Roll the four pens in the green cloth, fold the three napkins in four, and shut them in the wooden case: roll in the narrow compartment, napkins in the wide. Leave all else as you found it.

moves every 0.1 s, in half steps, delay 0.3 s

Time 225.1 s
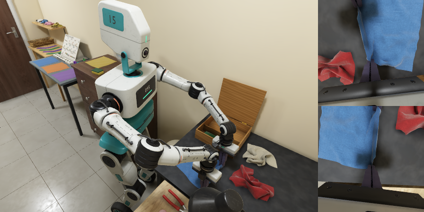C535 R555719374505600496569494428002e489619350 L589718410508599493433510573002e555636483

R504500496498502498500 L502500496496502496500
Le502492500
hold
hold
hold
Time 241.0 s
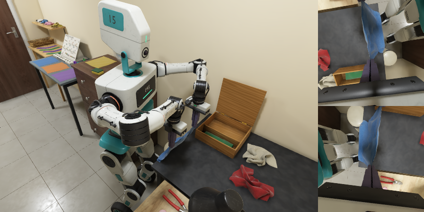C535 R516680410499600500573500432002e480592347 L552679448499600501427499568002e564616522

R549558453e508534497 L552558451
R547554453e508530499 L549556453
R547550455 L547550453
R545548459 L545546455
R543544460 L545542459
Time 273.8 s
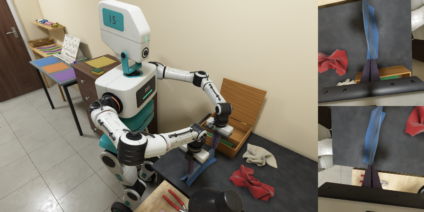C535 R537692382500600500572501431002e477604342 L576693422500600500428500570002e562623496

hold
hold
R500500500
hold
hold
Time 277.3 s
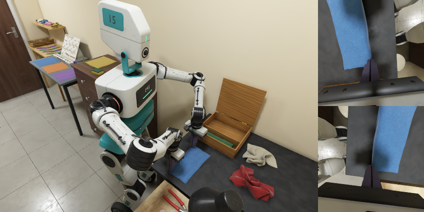C535 R515717404500600500573500432002e484615345 L552717444500600500427500568002e562635518

R500500500500500500507 L500500500500498500507
L500500500500500500500
hold
hold
hold
R500500500500500500497
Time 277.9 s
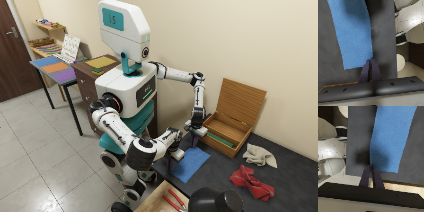C535 R515717404500600500573500432012e483615345 L552717444500600500426500568008e562635518

hold
R500500500500500500506
hold
hold
hold
hold
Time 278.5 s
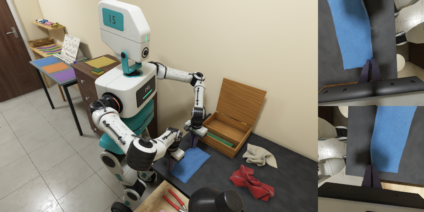C535 R515717404500600500573500432002e483615345 L552717444500600500426500567008e562635518

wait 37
R500500500500500500507 L500500500500500500506
hold
hold
hold
hold
hold
R496502504500500500508 L495502506500500500508
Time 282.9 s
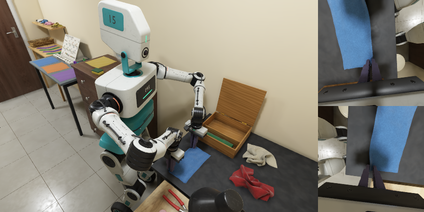C535 R515717404500600500573500432014e483615345 L552717444500600500426500568013e562635518

R491502509500500500513 L489502511500500500513
R487500513 L487502513
R487500513500500500503 L489500511500500500503
R487500513e509498509 L489500511
R487500511 L489500513
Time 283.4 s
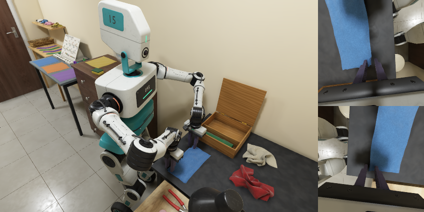C535 R513717405500600500573500432027e484615345 L551717446500600500426500568027e562636519

R489498511 L487498513
R489498511 L487498511
R493498507 L493498507
R498498504500500502503 L498500504500500500503
L500500500
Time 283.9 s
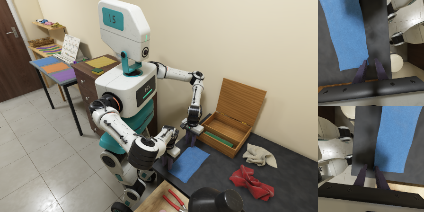C535 R510717408500600500573500432030e485615346 L547717449500600500426500568030e562636521

hold
hold
hold
R502486498500494500500 L496486502500496500500
R502472498500490500500 L492472501500490500500
R504466498500488498500 L490466501500488500500
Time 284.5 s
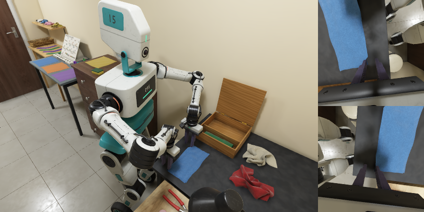C535 R509716409499600500573500432033e486615346 L547717449500600500426500568033e562636522

R506470499500486500500 L490468501500486500500
R511478495500482500500 L488478497500482500500
R515488492500478500500 L489488495500478500500
R519494488502474502500 L489494493500474500500e503496492
R526494483502472500500 L489494493498472500500
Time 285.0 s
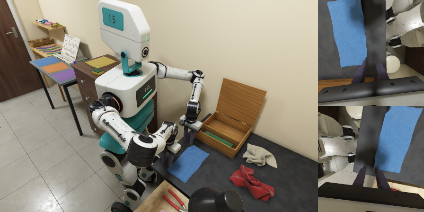C535 R510710408500600500579500439033e484611345 L545710450501600500421501561033e562633522

R535494478502470500500e496490500 L491494491498470500500
R541494474502468500500e498490500 L491494489498468500500
R545496473502468500500e502496502 L491496487500468500500
R549498471502466500500 L492496485500466500500
R551498475502464500500 L492498485498464500500
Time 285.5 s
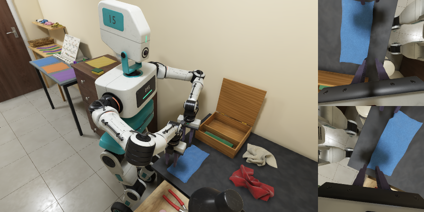C535 R516708404499600501592501460033e483608345 L542708448501600499408502539033e563633520

R549498479502464500500 L490498485498464498500
R546498487502464500500 L490500485498464498500
R541500494500462500500 L490500483498464500500
R536500506500462498500 L490500483498464500500
R531500513502464498500 L490500481498464500500
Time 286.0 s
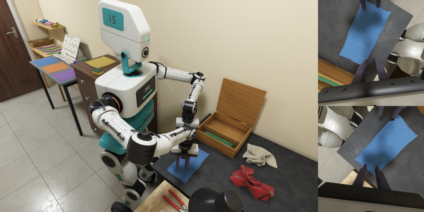C535 R530707398498600502600502491033e484609346 L539707444502600498400502508033e562635516

R527502513502466500500e520504518 L490502479498466500500
R527502515502466500500e522502521 L492504477498466500500
R527504515502466498500e516506516 L492504477496466500500
R527506515504468498500e516512516 L490504477496468502500
R525506515504470500500e520512520 L491506475498470502500
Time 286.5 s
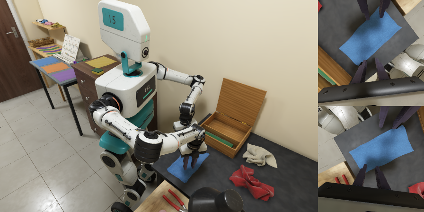C535 R539707399497600503597503526033e490611350 L537707439504600497404503474033e562638510

R525504515502470498500 L495506475498472500500
R520506516502472498500 L494506477498474500500
R518506516502474498500 L494506477498474500500
R518506516502476500500 L494506479498476500500
R517506514500480500500 L496506481498478500500
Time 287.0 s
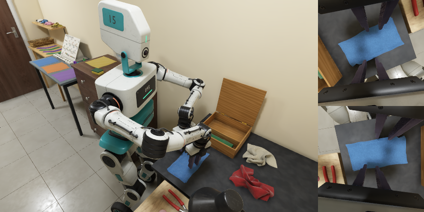C535 R546708403496600504584501554033e495614356 L535708432504600496416502446033e560641504

R515506514500482500500 L496504481498482500500
R511504513502484498500 L496504483498484500500
R507502507502490498500
hold
L500500500500500500500
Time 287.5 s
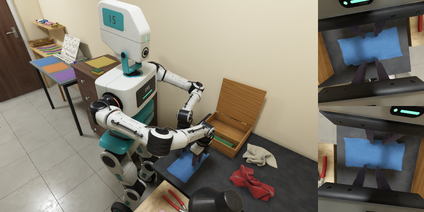C535 R550710408495600504571501570033e499617361 L533710427505600496429501429033e558644499

hold
R500502500500500500503 L500502500500500500503
R500510502 L502510498500498500500
R502520504500498500504 L502520500500498500505
R504524504500496500500 L502524500500496500500e498504502
R504526504500496500500 L502526500
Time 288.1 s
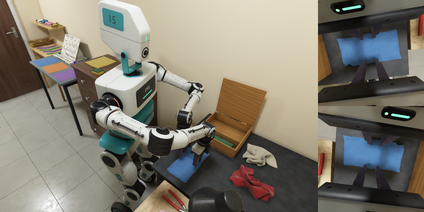C535 R551710408495600505568500574033e499618361 L533710425505600496432500426033e558645498

R502526502 L502524498498498500500
R500522502500498500500 L500522500500498500500
R500516500 L500516500500498500500
R500510500 L500510500
R500506500 L500506500
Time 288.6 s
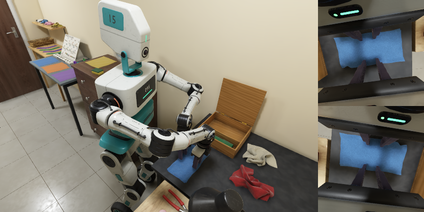C535 R552716409495600505566500575037e500621363 L534717425505600495434500425038e557647498

hold
hold
hold
hold
R500504500 L500502500
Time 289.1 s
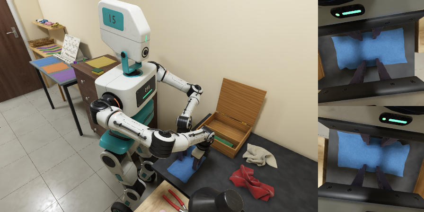C535 R552719410495600505565500576037e501623364 L534719425505600495435500424038e556648499

L500504500
L500506500
L500508500
hold
hold
R500506500500500500496 L500506500500500500495
hold
L500506500500500500494
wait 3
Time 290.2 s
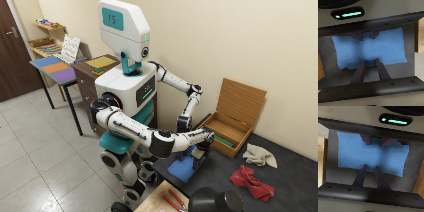C535 R552719410496600504565500576033e501623364 L534719425506600495435500424033e556648499

R498508500500500500494 L502504500500500500496
hold
R498506500 L500506500
hold
R498506500502500502496 L500506500500500500494
R498508500
L502504502
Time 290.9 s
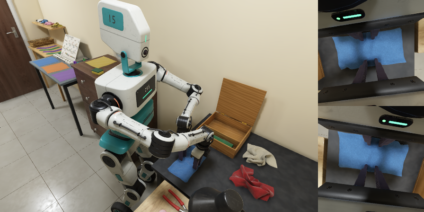C535 R552719410496600504565499576027e501623364 L534719425506600495435500424028e556648499

L502506502
R498508500500500502494 L502506500502500500496
hold
hold
L502506502
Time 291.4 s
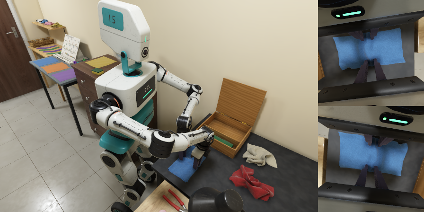C535 R552719410496600505565499576023e500623364 L534719425505600495435500424022e556648499

R498508500500500500495 L502506502500498500494
L502508502
hold
hold
R498508500500500502496 L502506502500500500496
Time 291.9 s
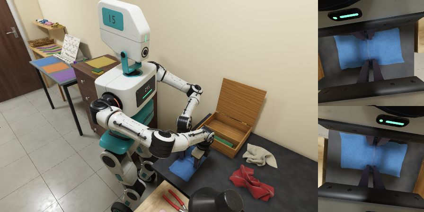C535 R552719410496600504565500576013e501623364 L534719425505600495435500424013e556648498

hold
hold
hold
R498508500502500500497 L502508502502500498497
hold
R498510498500500502504 L502506502
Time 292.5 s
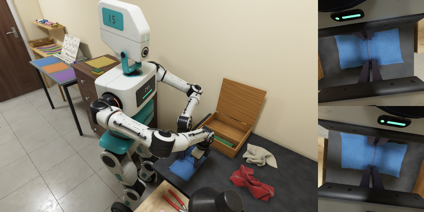C535 R552719410496600504565500576009e501623364 L534719425505600495435499424009e556648499

R498508498
R498508498500500502495
L502506502500500500490
R498506498
hold
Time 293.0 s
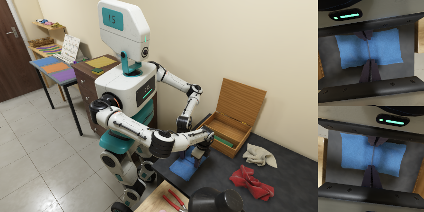C535 R552719410496600504565500576003e501623364 L534719425506600495435500424005e556648498

L500508502
R498504498
hold
R498506500 L500506502
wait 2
R498500498 L500500502
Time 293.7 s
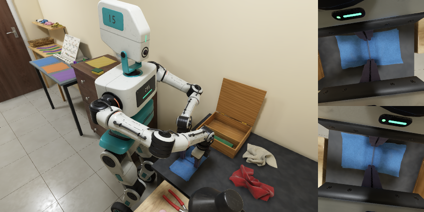C535 R552719410495600505565500576002e501623364 L534719425506600495435500424002e556648499

R498494498 L500494502
R500484498 L500486504
R500476500 L498478502502502502500
R500470500 L498472502
R502466498500500500500 L500466502
R500462498 L500460502
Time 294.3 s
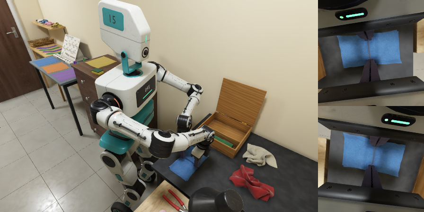C535 R552717410495600505565500576002e500623363 L534717425506600495435500424002e557648499

R500456498 L500456502502502500500
R500450498500502500500 L500452502
R500448498e498466498 L498448502
R500444498500502500500 L498444500500502500500
R500442498500504500500 L500444502
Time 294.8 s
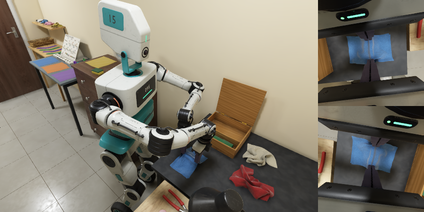C535 R552706410495600505565500576002e499618361 L534706425505600496434500425002e558643498

R500444498 L500446502502504500500
R500448498 L500450500
R502454498 L500456502e507468495
R502462498498502500500 L500462502e508462499
R502478498 L500478502e504476498
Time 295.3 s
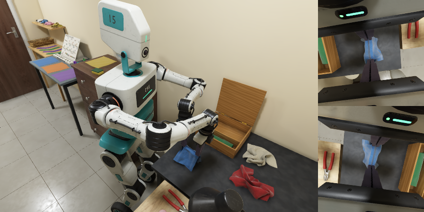C535 R551691409495600505567499574002e498609360 L534691426505600496432501426002e560636497

Le502492500
R500500498
R502500498500500500500
hold
hold
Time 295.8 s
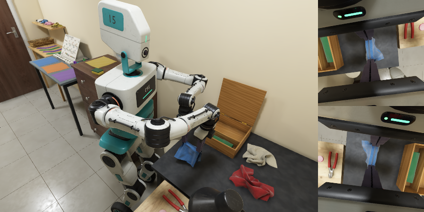C535 R551685409495600505568500574002e497606360 L534685426506600496432501427002e561630496

hold
hold
hold
hold
hold
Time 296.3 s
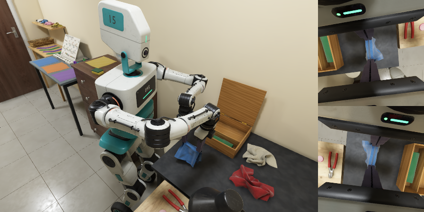C535 R551684409494600505568500574002e497606360 L534685426506600496432501426002e561630496

hold
hold
hold
hold
hold
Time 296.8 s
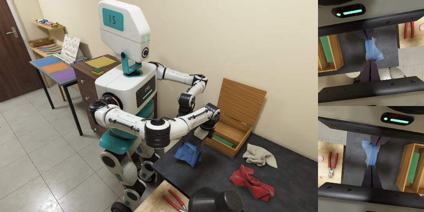C535 R551684409494600505568500574002e497606360 L534685426506600496432501426002e561630496

hold
hold
hold
hold
R502480498 L500480500500502502500
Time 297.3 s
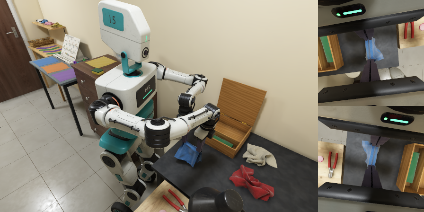C535 R551684409494600505568500574002e497606360 L534685426506600496432501426002e561630496

R502460498e496474502 L498458500e504466498
R502450498e496468504 L498450500e506448499
R500452498 L498452500e502456496
R502452498498502500500 L500452498500500502500e500468496
R502454498 L500456498e502464498
R502472500 L500472500e500472500
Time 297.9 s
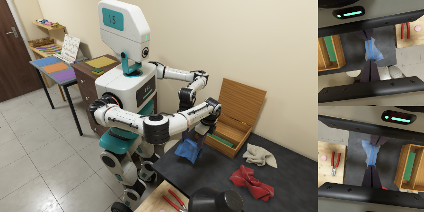C535 R551676409495600505568500574002e496601360 L534676426505600496432500427002e562623496

Le500488500
hold
hold
B500500501
L498500502 B500500507
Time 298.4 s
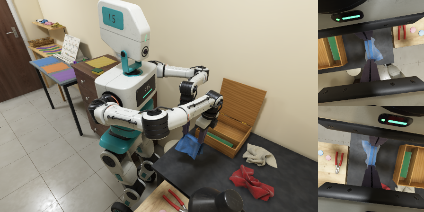C535 R551669409495600505568500573002e496597361 L534668425504600495432500427002e562616495

B500500518
B500500532
R502498502 B500500545
L500500502 B500500556
L500500502 B500500564
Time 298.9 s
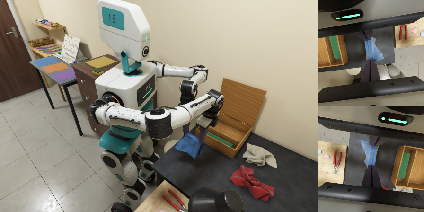C535 R553669413494600505566500575002e498597362 L535668428505600495434500425002e561616498

R502500500500498498500 L500500502500498500500 B500500569
L500500502 B500500573
B500500575
B500500573
R500500500 B500500569
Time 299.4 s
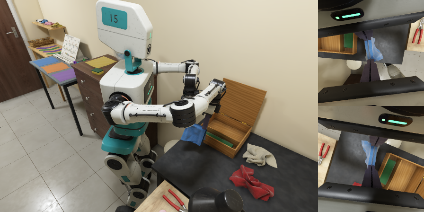C535 R563668438494600503546500589002e519597375 L542669449506600496454499411002e552616522

B500500562
B500500554
B500500543
B500500531
R500500498 B500500518
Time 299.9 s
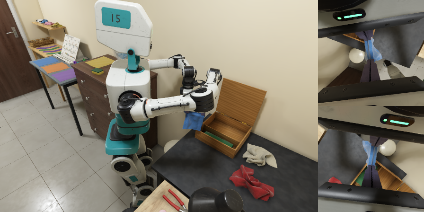C535 R566669469493600501521500598002e541597396 L543669474506600498479499402002e533616547

L500500498
R502500496
L500500498500502500500
hold
hold
